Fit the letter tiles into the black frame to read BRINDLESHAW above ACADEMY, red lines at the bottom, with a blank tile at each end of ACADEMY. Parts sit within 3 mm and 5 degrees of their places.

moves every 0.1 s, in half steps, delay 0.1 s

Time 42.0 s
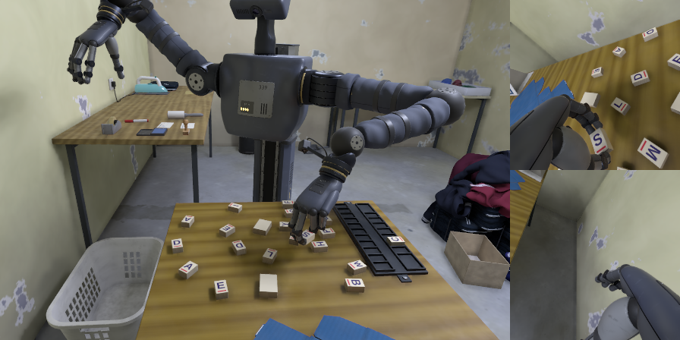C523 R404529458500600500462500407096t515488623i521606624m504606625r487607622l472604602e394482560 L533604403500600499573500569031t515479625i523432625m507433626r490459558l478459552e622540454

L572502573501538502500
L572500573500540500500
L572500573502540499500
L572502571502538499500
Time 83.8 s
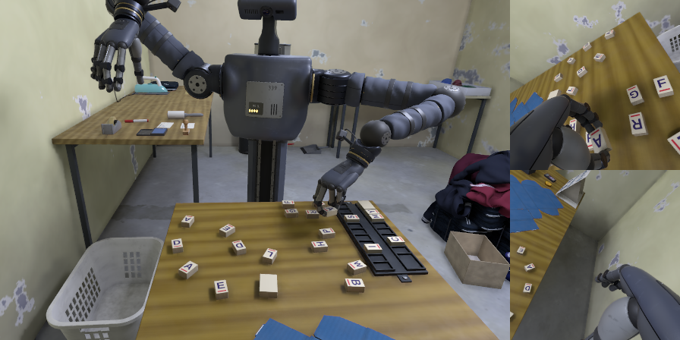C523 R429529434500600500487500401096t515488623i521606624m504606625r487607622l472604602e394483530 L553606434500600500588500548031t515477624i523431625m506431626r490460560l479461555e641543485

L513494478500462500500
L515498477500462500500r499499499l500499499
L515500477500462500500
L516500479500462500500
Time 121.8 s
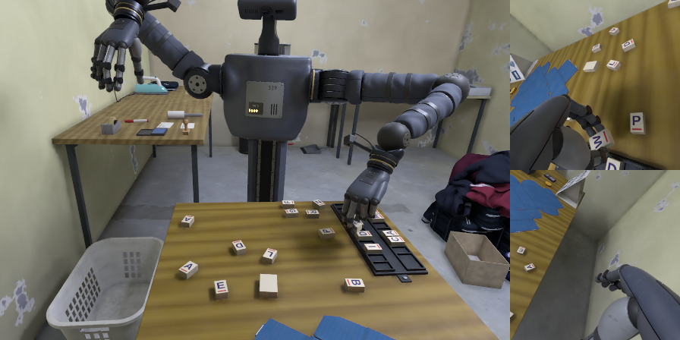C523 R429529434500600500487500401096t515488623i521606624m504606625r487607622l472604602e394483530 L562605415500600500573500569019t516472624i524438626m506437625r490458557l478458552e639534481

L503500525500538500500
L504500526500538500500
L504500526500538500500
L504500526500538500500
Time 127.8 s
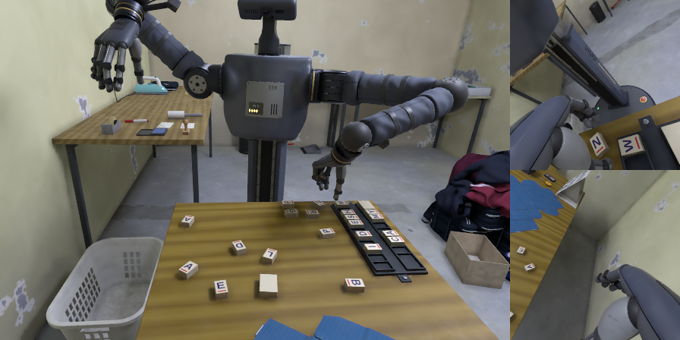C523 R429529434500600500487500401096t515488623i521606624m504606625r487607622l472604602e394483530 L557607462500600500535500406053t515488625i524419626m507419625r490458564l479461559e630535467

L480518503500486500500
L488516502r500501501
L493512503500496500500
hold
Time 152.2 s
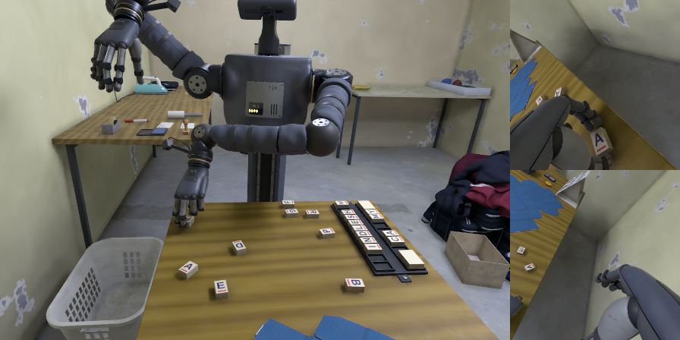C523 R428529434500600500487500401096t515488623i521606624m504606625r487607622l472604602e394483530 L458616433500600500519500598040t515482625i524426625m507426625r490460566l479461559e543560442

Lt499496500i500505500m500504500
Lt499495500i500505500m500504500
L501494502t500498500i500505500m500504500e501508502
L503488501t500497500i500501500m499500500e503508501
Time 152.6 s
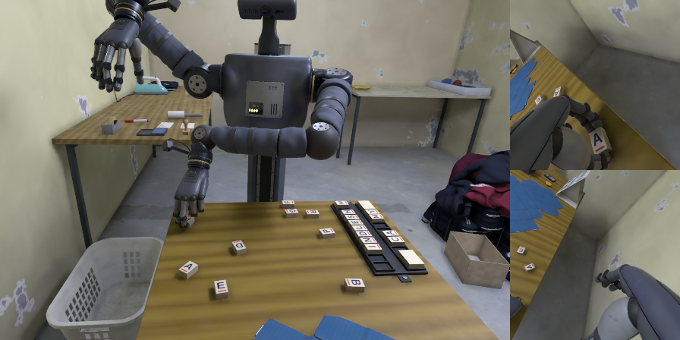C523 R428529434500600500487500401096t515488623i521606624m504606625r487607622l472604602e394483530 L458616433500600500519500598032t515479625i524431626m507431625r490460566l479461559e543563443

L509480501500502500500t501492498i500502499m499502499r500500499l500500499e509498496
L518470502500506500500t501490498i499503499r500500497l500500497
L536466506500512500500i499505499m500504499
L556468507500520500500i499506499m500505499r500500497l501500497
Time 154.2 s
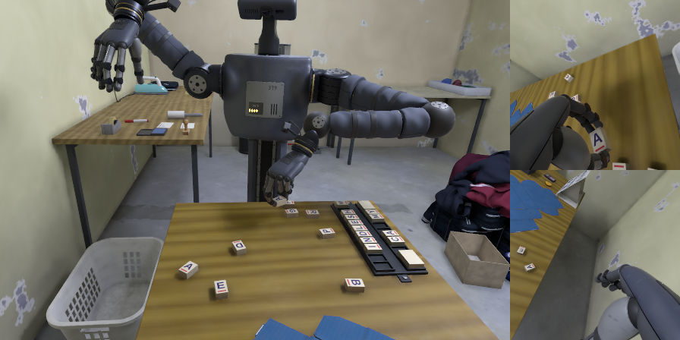C523 R429529434500600500487500401096t515488623i521606624m504606625r487607622l472604602e394483530 L522605444500600500582500557031t515477624i524432626m506431625r490459558l479459552e620550457

L599500518500532500500
L599502518499532498500
L599502518499532498500
L598500517502532499500
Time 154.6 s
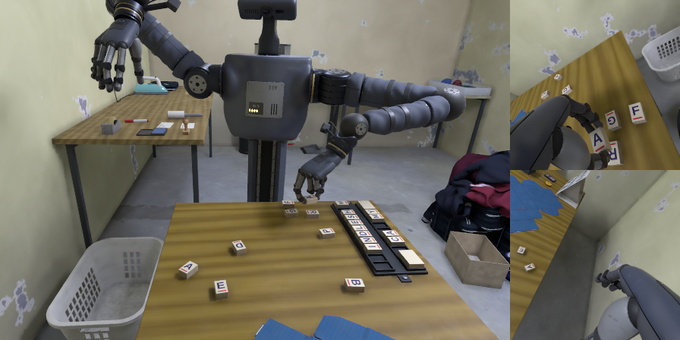C523 R429529434500600500487500401096t515488623i521606624m504606625r487607622l472604602e394483530 L544605448500600500593500536031t515477624i524432626m506431625r490459558l479459552e639544480

L590506517502530499500
L578512515500526500500
L563518513500522500500
L546518508499516498500
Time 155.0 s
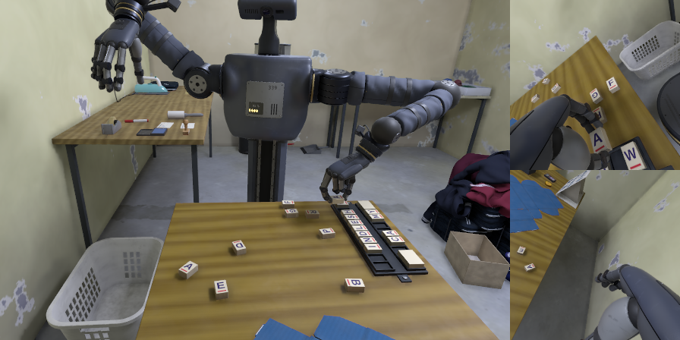C523 R429529434500600500487500401096t515488623i521606624m504606625r487607622l472604602e394483530 L562606452499600500599501516031t515477624i524432626m506431625r490459558l479459552e646541500

L530516506501510497500
L516512503502506499500
L507506502
hold
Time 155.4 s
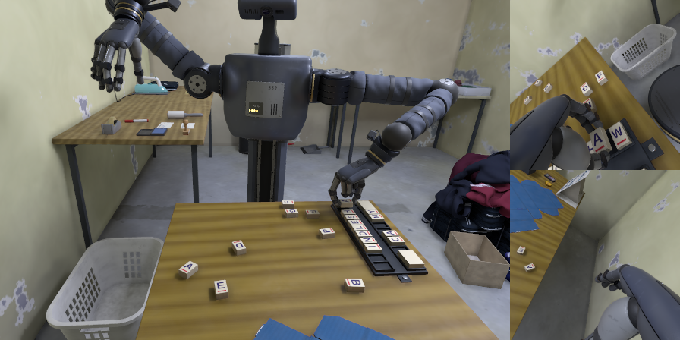C523 R429529434500600500487500401096t515488623i521606624m504606625r487607622l472604602e394483530 L568609453499600500600500509031t515477624i524432626m506431625r490459558l479459552e647540505

hold
hold
L498506501499498498500
L498512501499496498500
L500514500
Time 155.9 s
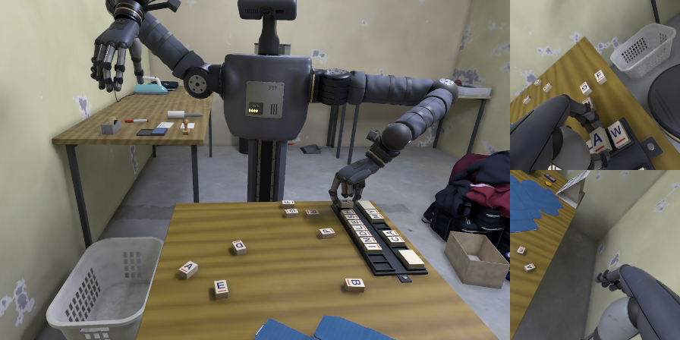C523 R429529434500600500487500401096t515488623i521606624m504606625r487607622l472604602e394483530 L568610453500600500600500510031t515477624i524432626m506431625r490459558l479459552e647540505

L500512500
L500512500
L500512500
L500510500
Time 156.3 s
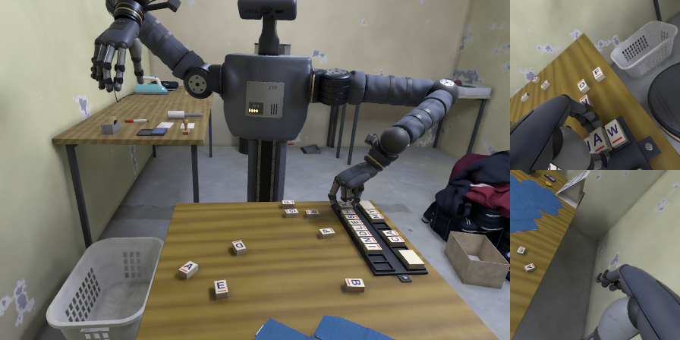C523 R429529434500600500487500401096t515488623i521606624m504606625r487607622l472604602e394483530 L568613453501600500599499511031t515477624i524432626m506431625r490459558l479459552e647540504

L500508500
hold
hold
hold
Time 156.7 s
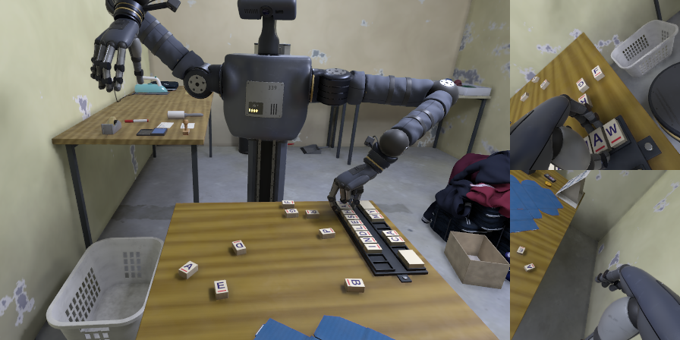C523 R428529434500600500487500401096t515488623i521606624m504606625r487607622l472604602e394483530 L568614453500600499599500511031t515478625i524432626m506432625r490459558l479459552e647540503

Lt500496500i499502500m500502500
L503502501t501500500i500501500m500501500
Lt500501500i500498500m500498500
Lt500502500i500497500m500497500
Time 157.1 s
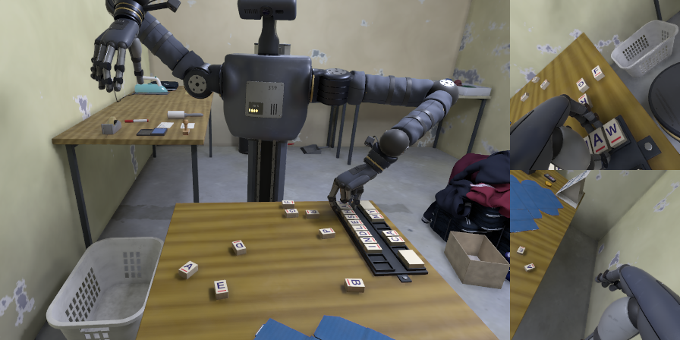C523 R428529434500600500487500401096t515488623i521606624m504606625r487607622l472604602e394483530 L568614453500600500599500511033t515479625i524431626m506431625r490459558l479459552e647540503

L500496500t500504500i500496500m500496500
L498490501t500504500i500494500m500494501r500500502l500501502
L491478499t500502500l500500503
L482470496r500501506l500501503
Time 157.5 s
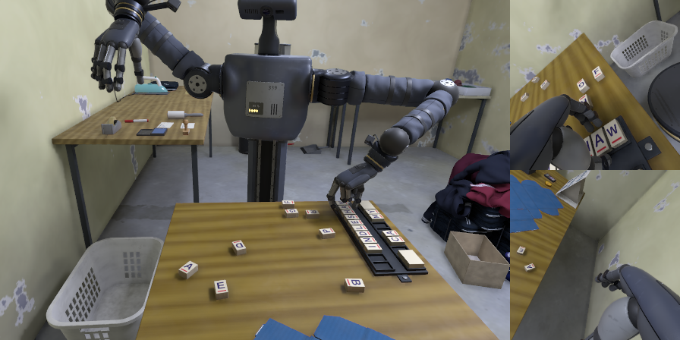C523 R429529434500600500487500401096t515488623i521606624m504606625r487607622l472604602e394483530 L568613453501600500599499511042t515483625i524426626m506426625r490459559l478459553e647540504

L462468491l500500503
L444474487501502502500r500501504
L430490486r500500502l500500502
L426508485500502500500r500500502e470508415
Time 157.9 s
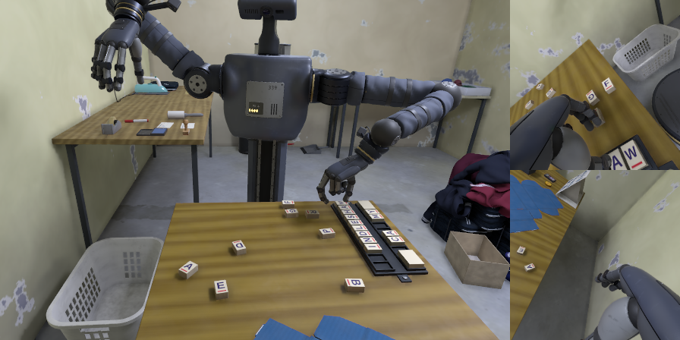C523 R429529434500600500487500401096t515488623i521606624m504606625r487607622l472604602e394483530 L558607451500600500599500510043t515483625i524424626m506425625r490460564l478459557e646541497

L435516486
L453516490498502501500l501500501
L471514496
L484510497l500501501
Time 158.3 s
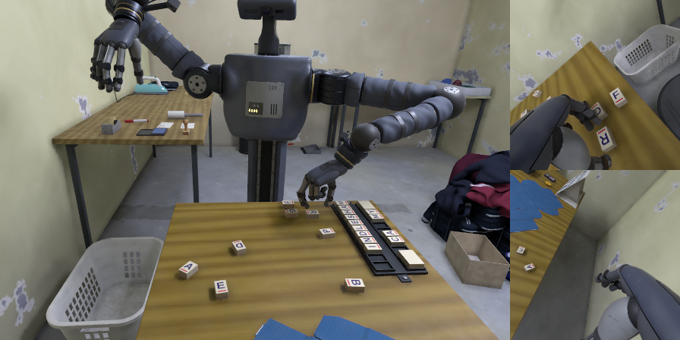C523 R428529434500600500487500401096t515488623i521606624m504606625r487607622l472604602e394483530 L545610448500600500600500509043t515483625i524424626m506425625r490460566l478460558e640543482

L494506500l500501501
hold
L500502500
hold
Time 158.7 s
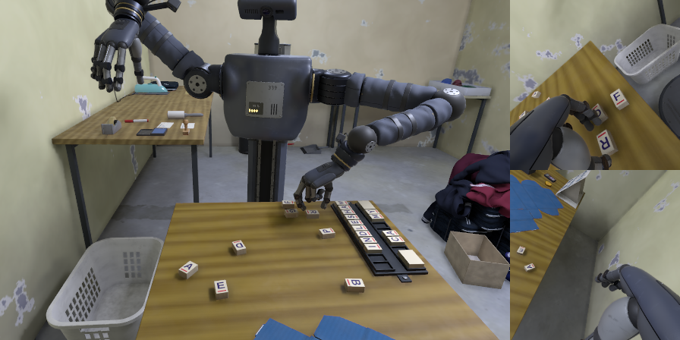C523 R429529434500600500487500401096t515488623i521606624m504606625r487607622l472604602e394483530 L544611448500600500600500509043t515483625i524424626m506425625r490460566l478461559e639544479

hold
L500508500
L500516500
L500520500
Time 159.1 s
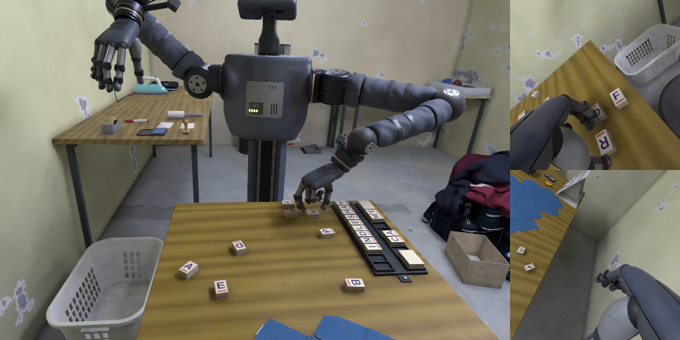C523 R429529434500600500487500401096t515488623i521606624m504606625r487607622l472604602e394483530 L544612448500600500600500509043t515483625i524424626m506425625r490460566l478461559e638544479

L498520501
L498516501
L500510500
hold
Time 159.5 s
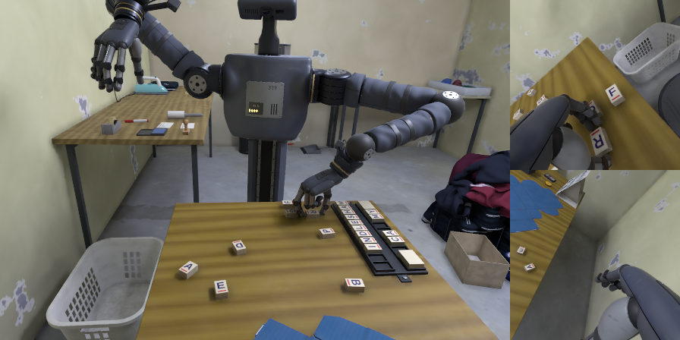C523 R429529434500600500487500401096t515488623i521606624m504606625r487607622l472604602e394483530 L544616448500600500600500509043t515483625i524424626m506425625r490460566l478461559e638546478

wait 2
Lt500494499i500506499m500505500
hold
Lt500495500i500506500m500505500
Lt500497500i500504500m500505500
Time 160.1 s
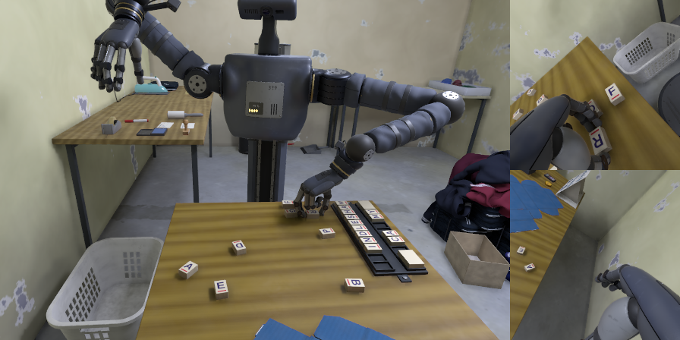C523 R429529434500600500487500401096t515488623i521606624m504606625r487607622l472604602e394483530 L544617448500600500600500509035t515479624i524428625m506428625r490460566l478461559e638546478

L500494500t500502500i500501500m500505500
L500490500t500497500m500501500
L500484500t501491499i499503500m500501499r500499498l501500498
L500480500r500500497
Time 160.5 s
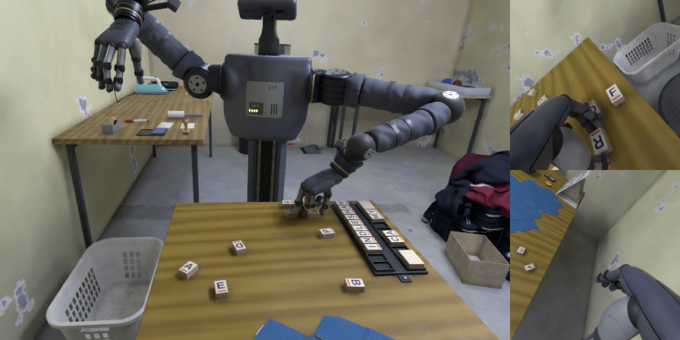C523 R429529434500600500487500401096t515488623i521606624m504606625r487607622l472604602e394483530 L544615448500600500600500509033t515480625i524431625m506432626r490460566l478461559e638546478

L502474499500496500500t500492498i500505499m500504498r500500497l501500497
L503470497502492499500i500506499m500505499r500500497
L504468492500486500500r500500497l500500498
L507468489500480500500t500492499i499504499r500500497l500500498
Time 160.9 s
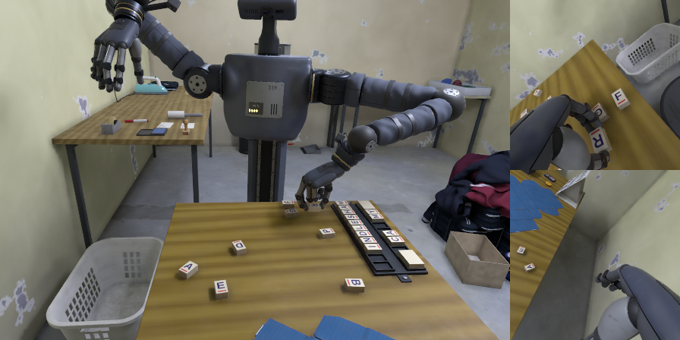C523 R429529434500600500487500401096t515488623i521606624m504606625r487607622l472604602e394483530 L544610448500600500599500512031t515477624i524431626m506431625r490460563l479461556e639544480

L510476486500474500500
L510486481500468500500r500499498l500499498
L510494481500464500500
L512498481500464500500
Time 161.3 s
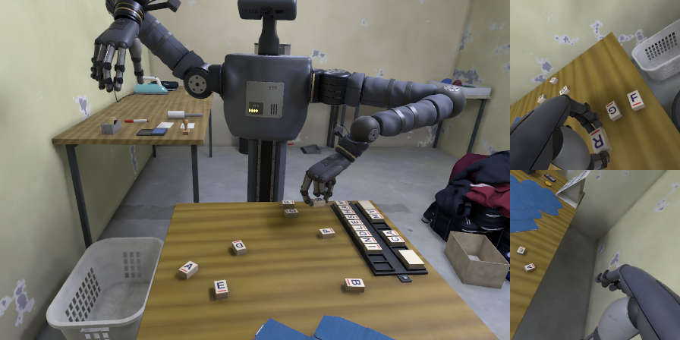C523 R429529434500600500487500401096t515488623i521606624m504606625r487607622l472604602e394483530 L546605444500600500595500531031t515478625i524431625m506431626r490460560l479460554e641543483

L512500481500464500500t501492498r500499498l500499499
L512500481500464500500
L512500481500464500500
L512500481500462500500
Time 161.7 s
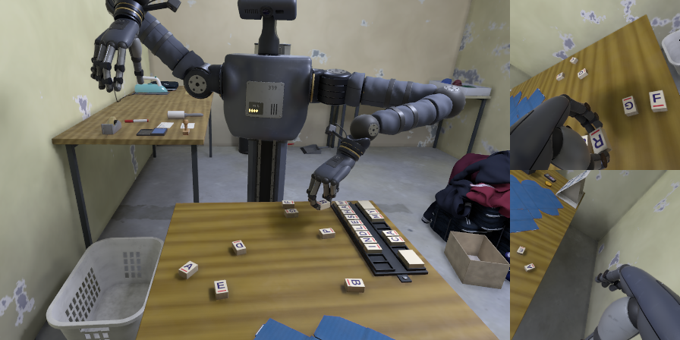C523 R429529434500600500487500401096t515488623i521606624m504606625r487607622l472604602e394483530 L549604440500600500583500556031t515477624i524431625m506431626r490458558l478459552e641543485

L512500481500462500500
L512500481500464500500
L512500481500464500500
L511500479500462500500e492498484
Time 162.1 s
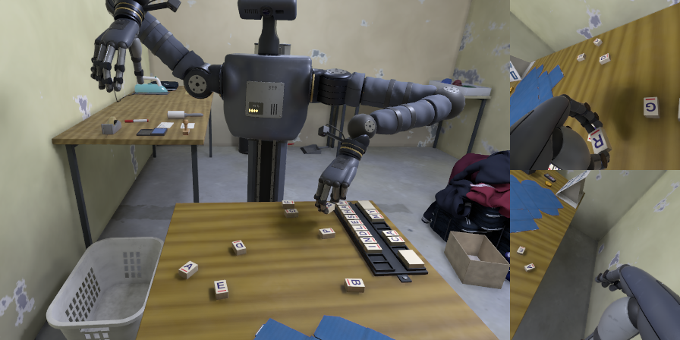C523 R429529434500600500487500401096t515488623i521606624m504606625r487607622l472604602e394483530 L551605435500600500564500577031t515477624i524431625m506431626r490458557l478459552e641544484

L512500481500462500500
L512498481500464500500
L512500481500464500500
L511500479499462498500
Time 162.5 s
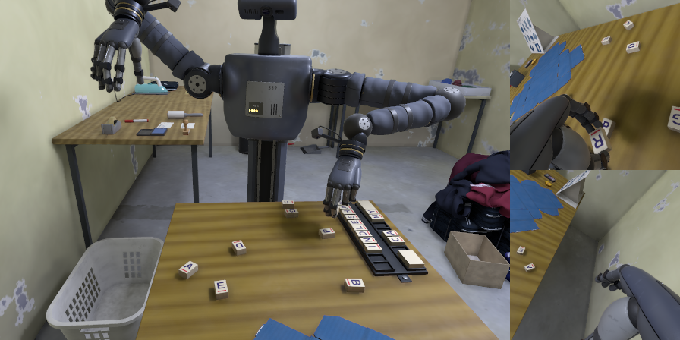C523 R428529434500600500487500401096t515488623i521606624m504606625r487607622l472604602e394483530 L554604431500600500540500592031t515477624i524431625m506431626r490458557l478459552e640544481

L512500481499462498500
L512500481500464500500
L512500481500464500500
L511500479500464500500
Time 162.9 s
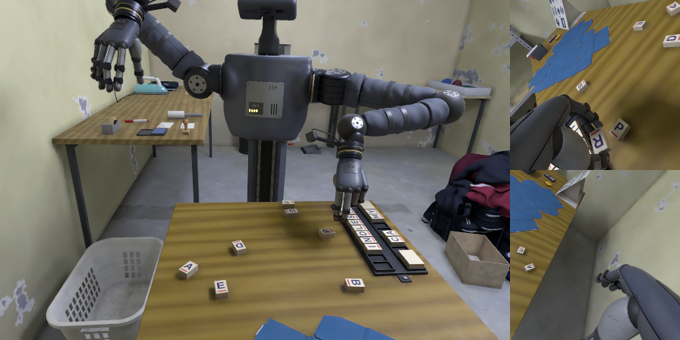C523 R428529434500600500487500401096t515488623i521606624m504606625r487607622l472604602e394483530 L557605426500600500512500599031t515477624i524431625m506431626r490458557l478459552e637545476

L511500479500464500500
L512500481500464500500e479500472
L512500481499462498500
L512498481499462498500
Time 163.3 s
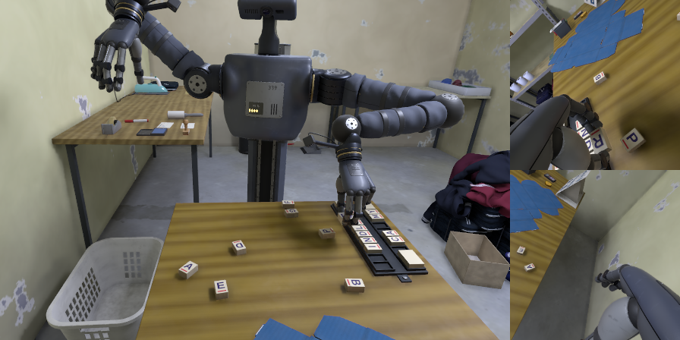C523 R429529434500600500487500401096t515488623i521606624m504606625r487607622l472604602e394483530 L560605422499600500484500599031t515477624i524431625m506431626r490458557l478459552e633546471

L510500481500464500500
L512500481500464500500
L512500481500464500500
L512500481500464500500
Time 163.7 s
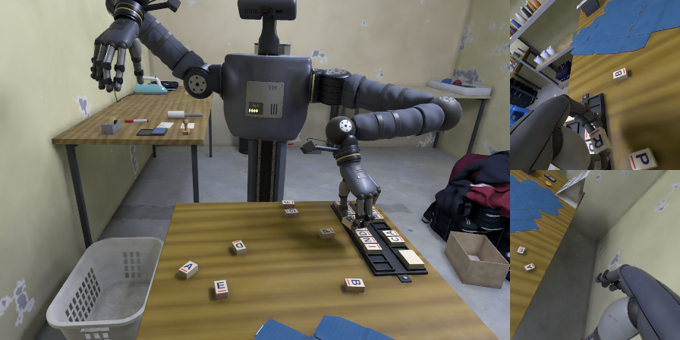C523 R429529434500600500487500401096t515488623i521606624m504606625r487607622l472604602e394483530 L562605418500600500456500590031t515477624i524431625m506431626r490458557l478459552e628548465

L511500479500464500500e476500475
L512500481502464499500
L512498481500464500500
L512500481500464500500
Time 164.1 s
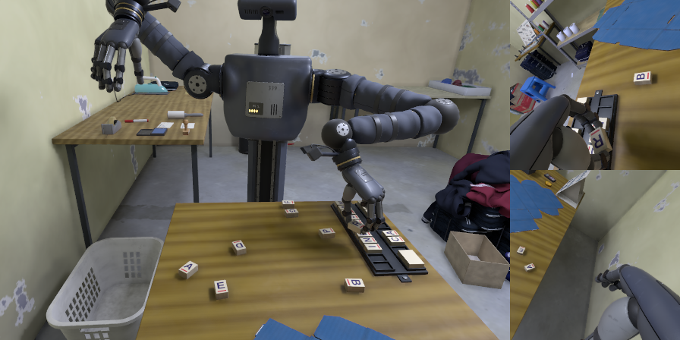C523 R428529434500600500487500401096t515488623i521606624m504606625r487607622l472604602e394483530 L565605413500600500433500574031t515477624i524431625m506431626r490458557l478459552e624549460

L512500481500462500500
L511500479499462498500
L511500479499464498500e477488479
L512500481500464500500e479468478
